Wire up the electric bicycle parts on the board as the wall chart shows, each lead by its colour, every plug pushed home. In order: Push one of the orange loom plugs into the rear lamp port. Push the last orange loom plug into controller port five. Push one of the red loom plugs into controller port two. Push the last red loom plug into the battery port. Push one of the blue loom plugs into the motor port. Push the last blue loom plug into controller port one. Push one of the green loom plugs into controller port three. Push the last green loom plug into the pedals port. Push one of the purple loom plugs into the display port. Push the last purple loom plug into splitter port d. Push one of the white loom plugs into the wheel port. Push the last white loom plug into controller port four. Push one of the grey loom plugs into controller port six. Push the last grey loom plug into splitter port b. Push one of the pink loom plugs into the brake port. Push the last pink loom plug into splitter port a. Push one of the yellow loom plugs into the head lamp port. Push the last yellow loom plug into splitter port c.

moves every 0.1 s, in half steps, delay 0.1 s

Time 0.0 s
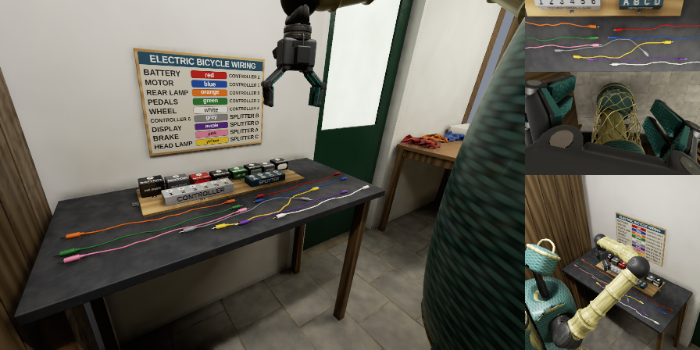C522 R519515403501600500597499525112e635431425

hold
B500500503
B501500513
B503500525
R496502499 B504500537
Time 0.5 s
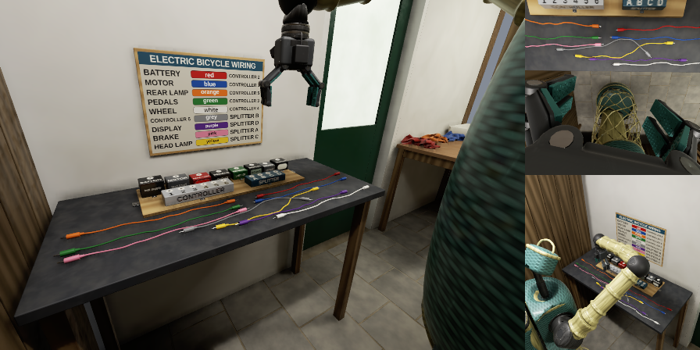C522 R516515401500600500596500528112e633431425

B505500549
R496500497 B505500559
B506500566
B507501572
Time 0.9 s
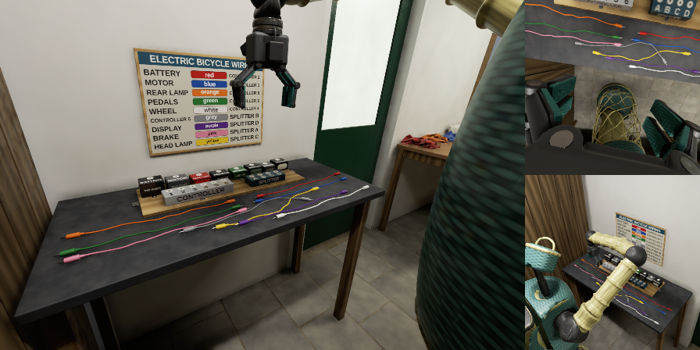C522 R499515389500600500591500542112e613431430

B508501576
B508501578
B507501576
B507501574
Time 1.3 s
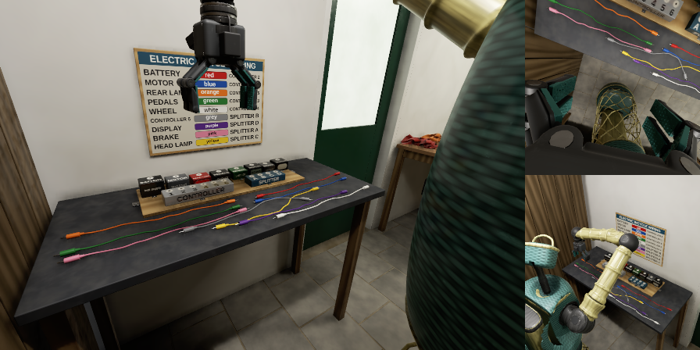C522 R478515366501600500579499561112e580431432

B507501569
B506500561
B505500552
B504500542
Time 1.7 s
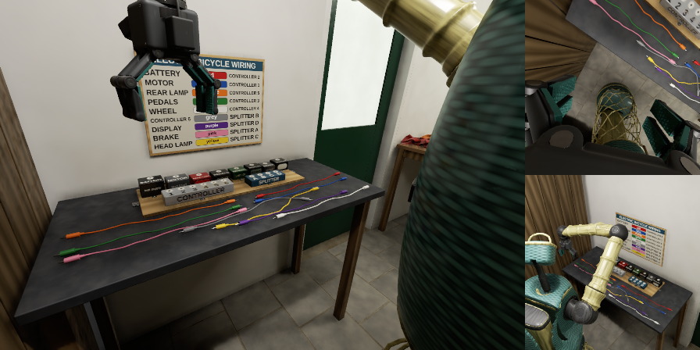C522 R463515341501600500564499577112e545431426

R502498500 B503500531
B502500518
R502500502
hold
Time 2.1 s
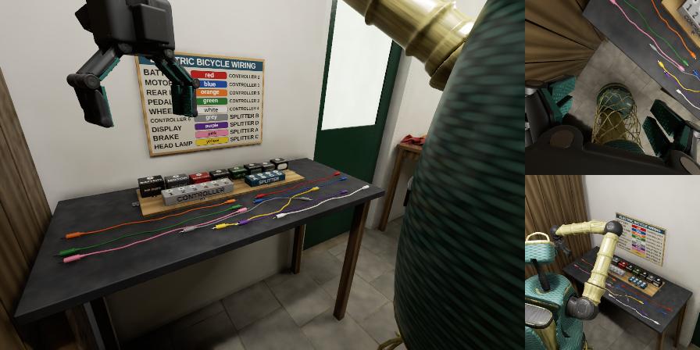C522 R460515333501600501559499581112e536431423

hold
R500500500
hold
hold
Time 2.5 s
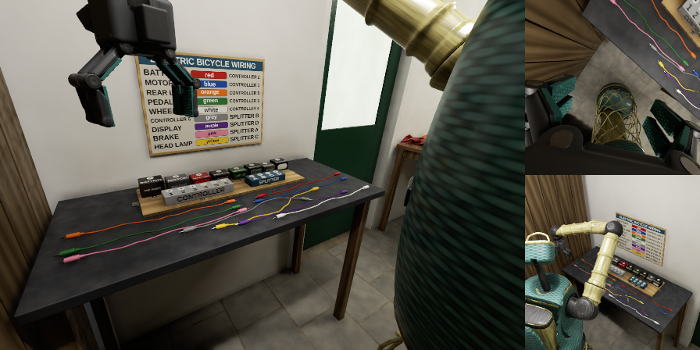C522 R460515334500600500559499581112e536431424

hold
hold
R496504499
R491510503499500504500
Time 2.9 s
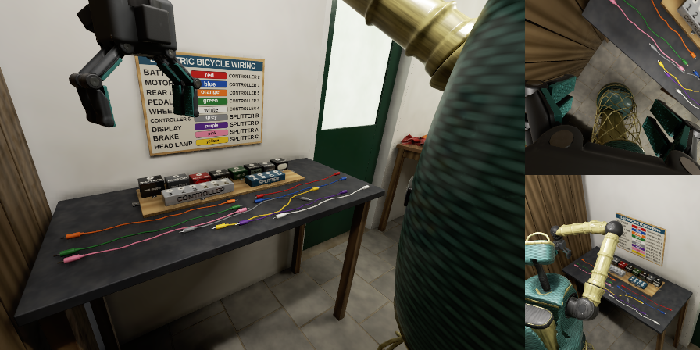C522 R460515334500600500559500581112e536432424

R483518505501502506500e501494494
R476526508503502509500e500488488
R470532511502502513500e500488488
R463540514501502516500e500490490
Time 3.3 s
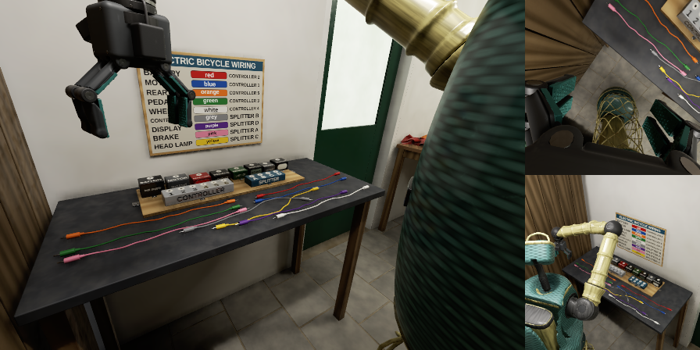C522 R456520335495600501560502580112e536431422

R458544521501502518500e500488488
R455548526500500520500e501486484
R452552530502498523500e501484482
R451554536502496523500e500482480
